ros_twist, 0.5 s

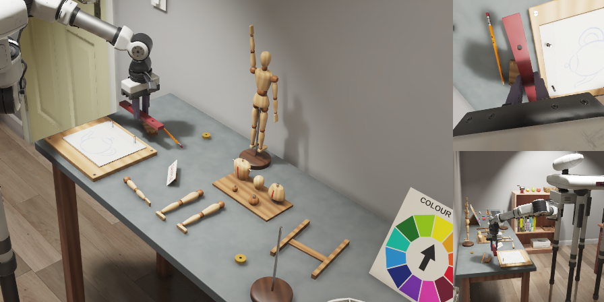R 708 30 85, 1 1 -100, -100 5 -1, 22. Base. Camera -373 -1293 1056, 63 56 -54, 69 -72 6

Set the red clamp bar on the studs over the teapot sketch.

twist: {linear: {x: -0.079, y: 0.027, z: -0.008}, angular: {x: 0.00, y: 0.00, z: 0.00}}
gripper: {position: 0.000}
cmd_vel: {linear: {x: 0.000, y: 0.000}, angular: {z: 0.000}}
